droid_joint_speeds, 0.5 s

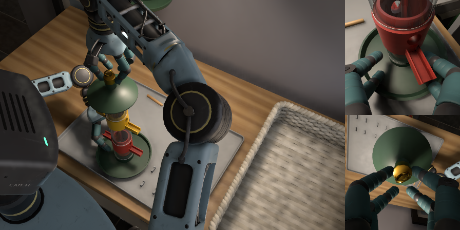R joints 124 -8 -93 64 125 -98 -36, 399 112 361, -1 0 -100, -33 94 1, 23, tips 19 -19 131, 19 20 131, -19 14 130, -19 -14 130. L joints 29 50 -44 94 105 -79 3, 395 143 36, -26 -72 -64, -94 34 0, 60, tips 19 38 131, 19 -38 131, -19 -38 131, -19 38 131. Torso joints 686. Base. Camera -5 -303 970, 50 31 -81, 54 -84 1

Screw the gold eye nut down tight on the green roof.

[0.26, 0.14, -0.29, 0.25, 0.34, 0.21, 2.11, 0.93, 0.000, 0.004, -0.002, 0.000, -0.007, -0.002, 0.000, -0.008, -0.002, 0.000, 0.006, -0.002, 0.00, 0.00, 0.00, 0.00, 0.00, 0.00, 0.00, 0.46, 0.000, 0.000, 0.000, 0.000, 0.000, 0.000, 0.000, 0.002, -0.001, 0.000, 0.000, 0.000, 0.001, 0.000, 0.000, 0.000]
